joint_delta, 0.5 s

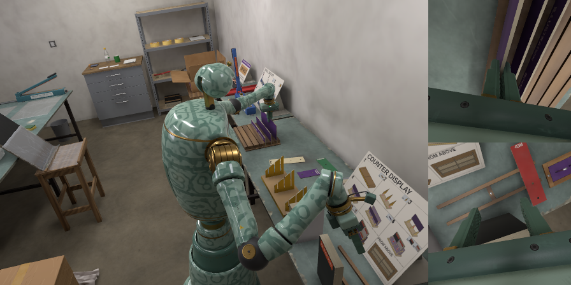R joints 1 59 29 122 105 -140 71, 381 -526 203, 30 -26 -92, -21 -96 21, 60. L joints 59 49 -21 44 86 -119 -72, 505 603 89, -1 0 -100, -100 -1 1, 3. Torso joints 340. Base. Camera -50 -1082 933, 9 87 -48, 98 -17 -13

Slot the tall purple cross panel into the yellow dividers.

R500500501500500500500500 L460550530702641359694497 B500500500
